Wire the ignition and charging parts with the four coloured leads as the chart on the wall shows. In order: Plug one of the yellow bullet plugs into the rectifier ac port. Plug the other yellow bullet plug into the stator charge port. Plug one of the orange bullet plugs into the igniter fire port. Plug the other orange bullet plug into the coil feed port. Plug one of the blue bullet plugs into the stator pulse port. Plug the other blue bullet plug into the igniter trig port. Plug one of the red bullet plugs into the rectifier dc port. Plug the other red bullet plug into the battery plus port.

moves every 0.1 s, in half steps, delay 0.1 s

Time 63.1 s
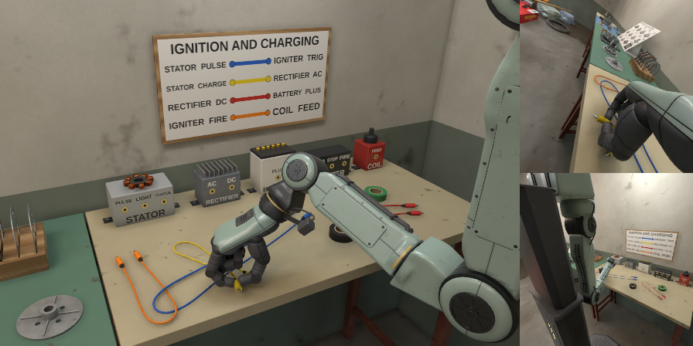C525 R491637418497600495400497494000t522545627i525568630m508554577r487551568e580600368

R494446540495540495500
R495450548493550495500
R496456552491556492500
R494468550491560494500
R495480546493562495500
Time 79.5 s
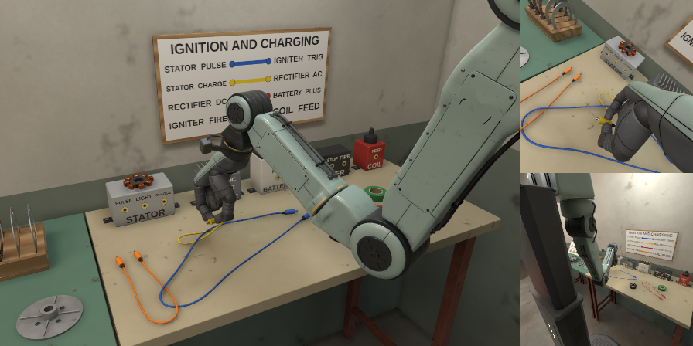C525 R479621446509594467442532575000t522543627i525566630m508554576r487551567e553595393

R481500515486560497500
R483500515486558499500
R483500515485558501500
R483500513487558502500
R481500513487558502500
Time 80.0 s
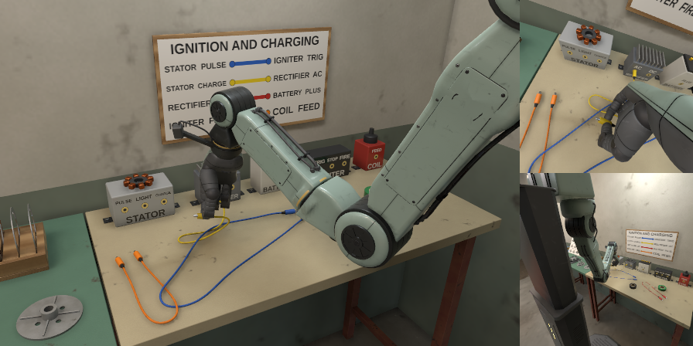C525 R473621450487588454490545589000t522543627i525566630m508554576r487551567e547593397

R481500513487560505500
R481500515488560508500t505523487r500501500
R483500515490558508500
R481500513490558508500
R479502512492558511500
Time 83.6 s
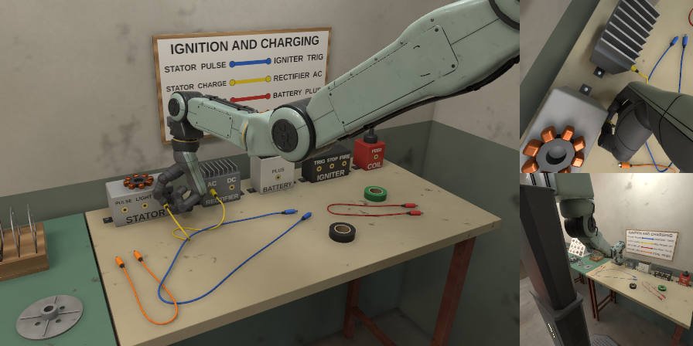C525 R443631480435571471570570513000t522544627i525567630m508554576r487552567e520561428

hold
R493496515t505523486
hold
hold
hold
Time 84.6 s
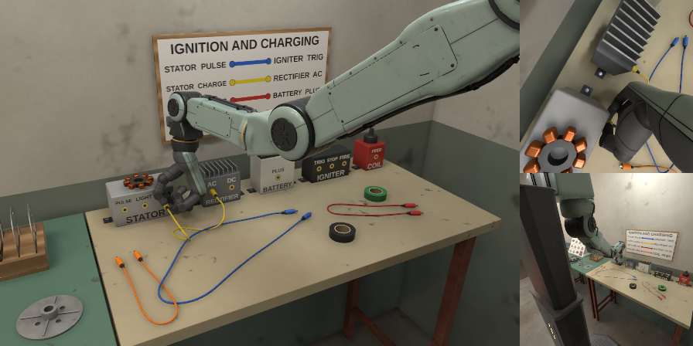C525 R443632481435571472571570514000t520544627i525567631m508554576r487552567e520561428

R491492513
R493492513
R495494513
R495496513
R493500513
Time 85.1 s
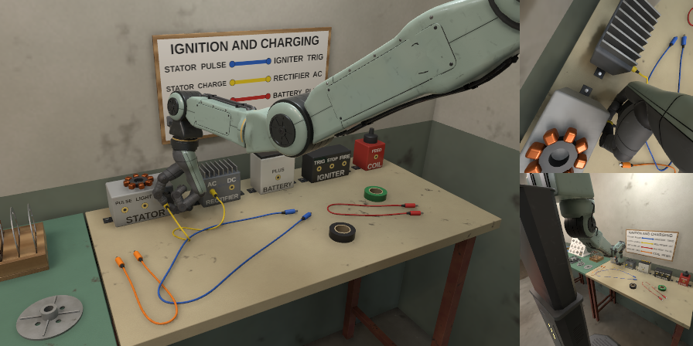C525 R443632481436571471571569512000t520544627i525567631m508554576r487552567e519559429

R492500511
R490498510
R488498510
R488496510
R490494510
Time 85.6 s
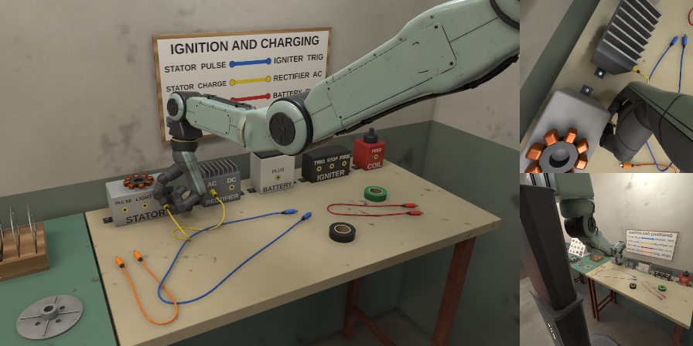C525 R443632481436571471571569512000t519544627i525567631m508554576r487552567e519559429

R491494513
hold
hold
R492496509504498503500
R493496507504496503500
R488494508502498500500
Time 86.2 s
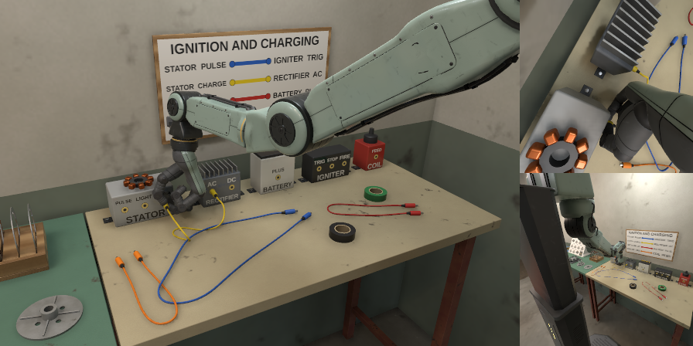C525 R443632481435571472571570513000t519544627i525567631m508554576r487552567e519560429

R484492509498502500500
R487488512
R491488515
R493494513502498500500
R495496513
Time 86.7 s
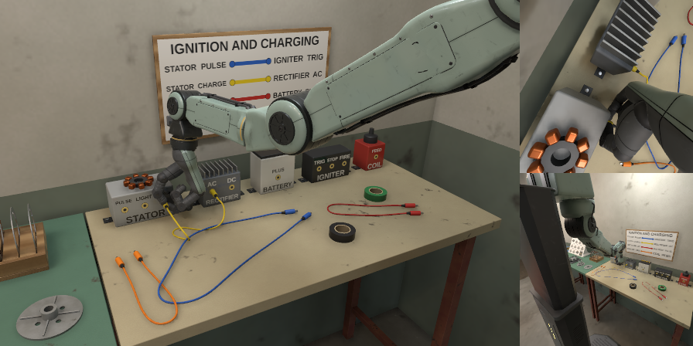C525 R442631481435571471571570511000t520545627i525567631m508554576r487552567e519558429

R494498511
R492502511
R490500508
R487498505
R487496505
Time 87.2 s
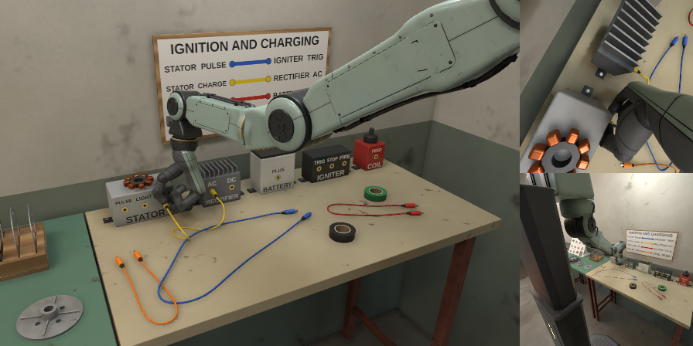C525 R442632481435571471571569512000t519545627i525567631m508554576r487552567e518558430

R487492505
R488494508
R492494511
hold
hold
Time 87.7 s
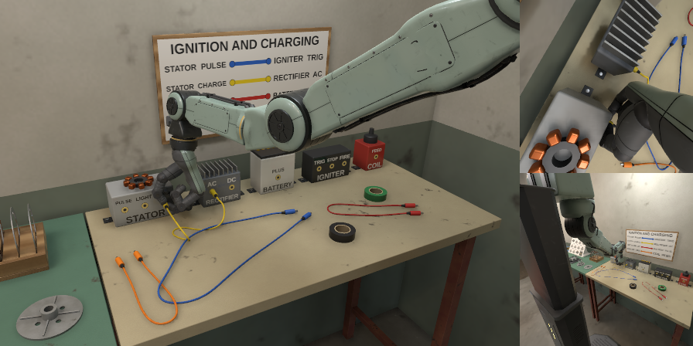C525 R442632481435571471571569511000t520545627i525567631m508554576r487552567e518558430

R493496505504498501500
R496498501505496503500
R496498497505494503500
R499500496
R499500496502496500500
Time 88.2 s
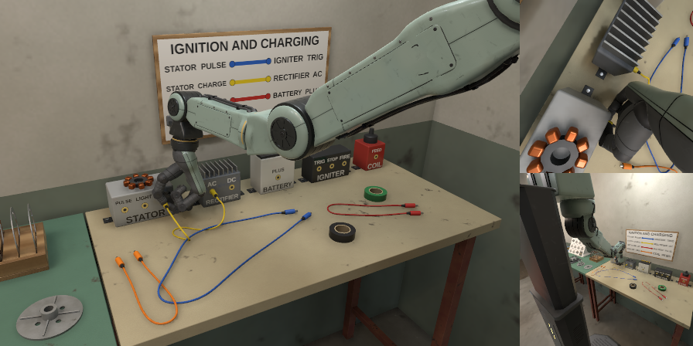C525 R443632481435571472570570515000t521544627i525567631m508554576r487552567e520561428

hold
hold
Rt502512494i502487493
R497498495t499500500i500499500
R497496495t500499500i501500500
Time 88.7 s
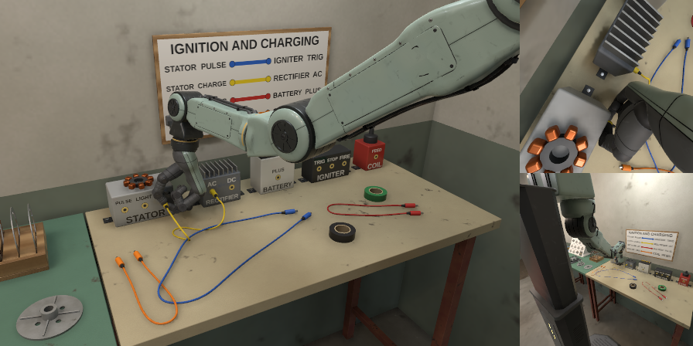C525 R443632481435571471570570516000t521544627i525567631m508554576r487552567e520561428

R497496495
Rt500499499i500500499
R497498493t500499500
R498490487502498500500t500494500i499504499m500500501r500500501
R498478479502496498500t501491502i499509499m500499506r500498505
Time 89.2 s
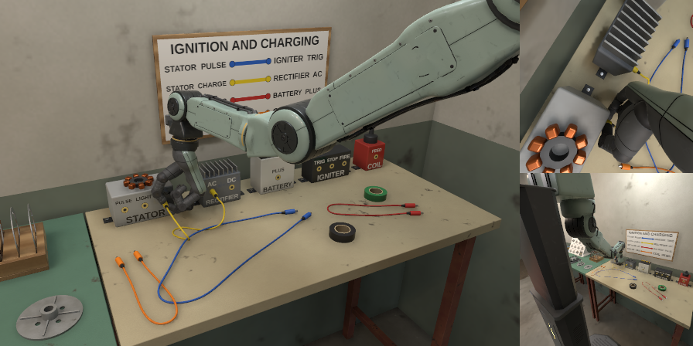C525 R443631481436571471570570517001t521542627i524570631m508554576r487552567e520562427

R493470464503490495500t501490502i498512498m500500507r500497508
R488466447506484491500t501494501i498509498m500500507r500497508
R482472435511474484500t501498500m500500507r500499506
R477478430515464478500m500499506r500500504
R480488439519458475500i500497500r500500503
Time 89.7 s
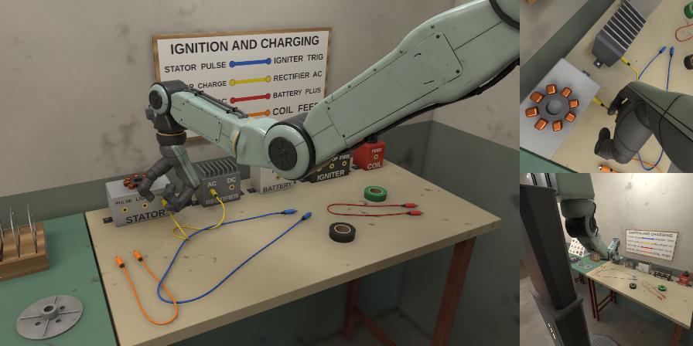C525 R441624468448579467572561533017t522532628i523585630m508553586r487548577e518566420

R484494450523454476500i500496501
R486498458527452477500m500500501
R487500463531452480500i500498501
R487500463532452482500i500499500
R487500461532454484500
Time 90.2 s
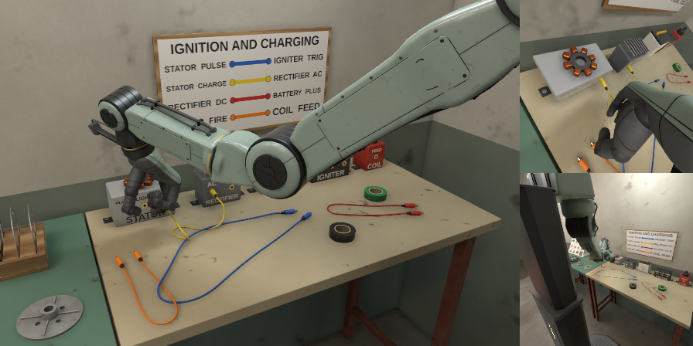C525 R438623456480594474557533575015t522533628i523581631m508552589r487548579e511567407

R486504456533456488500
R484510450532458492500
R482520439527464495500
R480528437523472498500
R484530448516480499500
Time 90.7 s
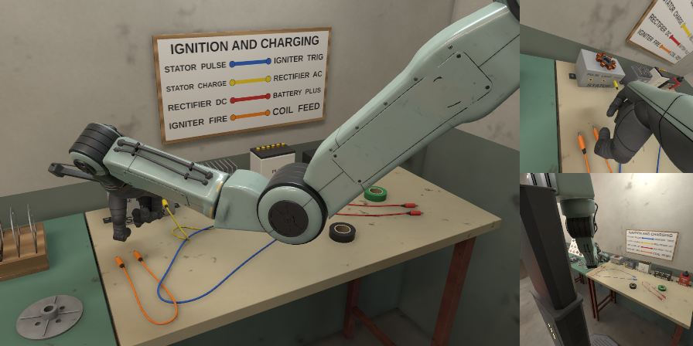C525 R434626443495600498525504597015t522533628i523581630m508552589r487548579e515577391

R489526463510488500500
R494516480504494501500
R497508493
hold
R500500500500500500500
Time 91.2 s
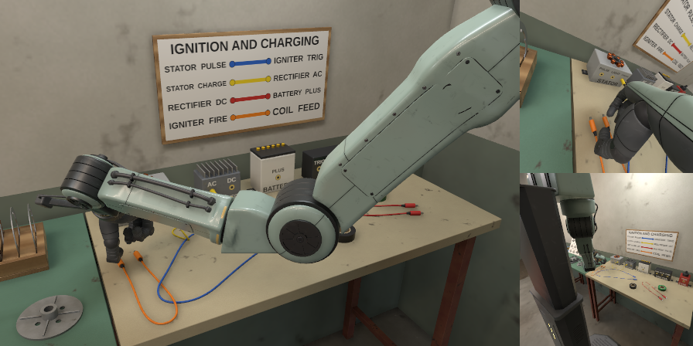C525 R432631436495600504517497599015t522533628i523581630m508552589r487548579e518581384

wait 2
R500502500
R498506502
R491516502
R487526502
R487534502500498500500
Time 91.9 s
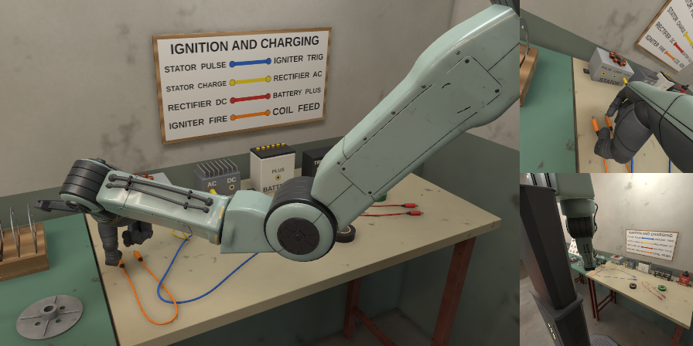C525 R431634436496600504517497599015t522533628i523581630m508552589r487548579e517580384

R487536502
R491530502
R498520502
R500510500
R500504500
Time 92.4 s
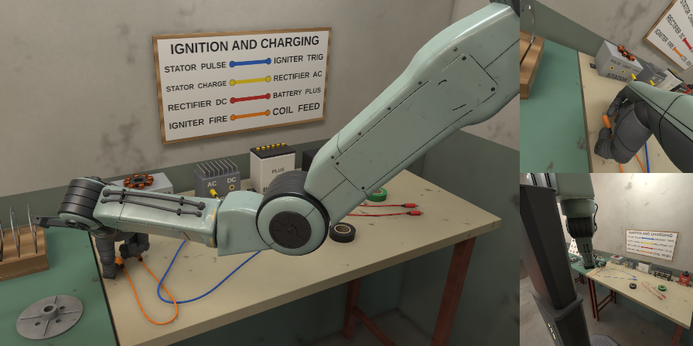C525 R429642437496600504516497599015t522533628i523580630m508552589r487548579e514578385

hold
Rt500500501
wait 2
Rt500503500i500497500
Rt500504500i501495500
hold
Rt500503500i501495500
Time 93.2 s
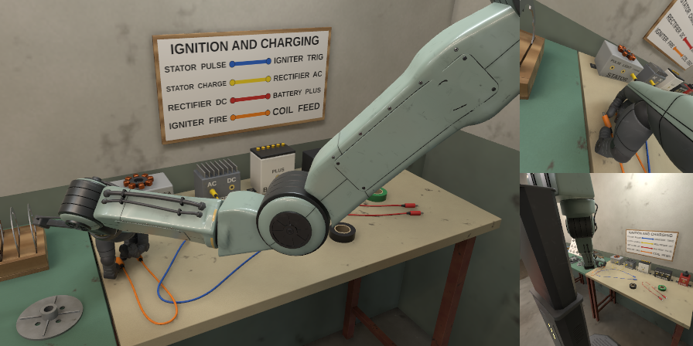C525 R429642436495600504516497599010t522535628i523577630m508552589r487548579e514578385

Ri500495500
Ri500495500
Rt500502500i500495500
Rt500498500i501495500
Rt501503499i501496498
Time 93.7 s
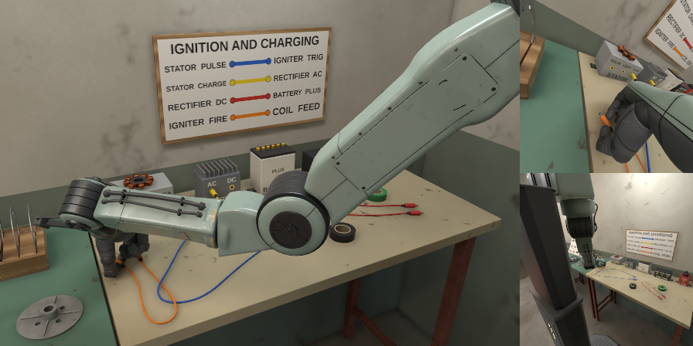C525 R429642436495600504516497599005t522538628i524571630m508552589r487548579e514578385

Rt501513494i502489493m500500497r500500497
Rt503523488i504482487m500499496r500500496
Rt503523488i504481488
Rt503523489i504479488m500500496r500500497
Rm500500496r500500497
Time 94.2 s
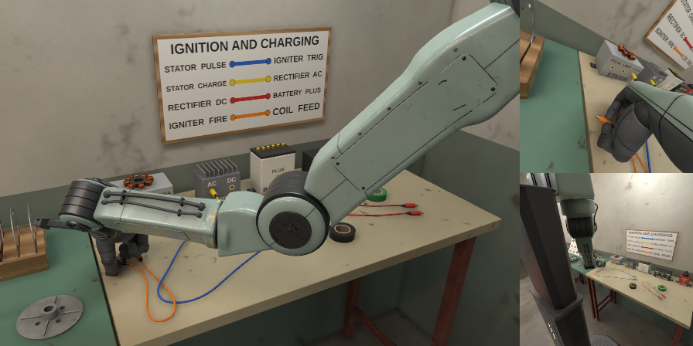C525 R429642437495600504516497599000t522543626i525567628m508552586r487548576e514578385

Rt504522488i505478486m500500496r500500497
Rm500500496r500501497
Ri505478484m500500496r500501497
hold
R500498500m500501497r500501497
